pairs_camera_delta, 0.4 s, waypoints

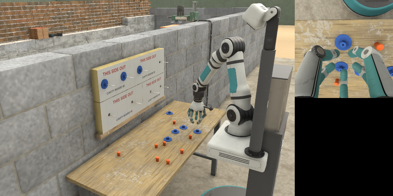R 337 154 1813, -1 91 42, -100 1 -6, 41, tips 0 -29 147, 27 -9 147, 17 23 146, -17 23 146, -28 -8 146. Base. Camera 882, -2 -94 -35

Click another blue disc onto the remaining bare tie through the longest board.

position x=+15 y=+20 z=+5 rotation rx=-4.1 ry=+0.8 rz=-2.0 thumb thumb_x=+0 thumb_y=+1 thumb_z=+0 index index_x=-1 index_y=+0 index_z=+0 middle middle_x=+0 middle_y=+0 middle_z=+0 ring ring_x=+0 ring_y=-1 ring_z=+0 little little_x=+1 little_y=+1 little_z=+0
